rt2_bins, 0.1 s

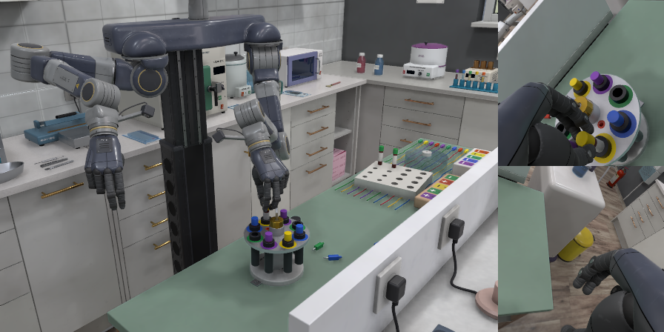R 379 -440 246, 0 0 -100, 92 -39 0, 45, tips 15 17 124, 24 77 125, 7 77 126, -10 40 66, -21 39 60. L 479 -101 161, 2 -1 -100, -98 18 -2, 10, tips 15 -35 124, 24 -59 126, 7 -59 125, -10 -42 57, -22 -41 51. Base. Camera 1278 -729 677, -75 54 -38, 59 80 -2

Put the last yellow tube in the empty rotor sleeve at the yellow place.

0 128 128 128 128 128 128 134 128 128 128 128 128 128 128 128 128 128 128 128 128 128 128 128 128 123 128 128 128 255 128 129 129 128 127 128 128 128 128 128 127 127 128 128 128 128 128 128
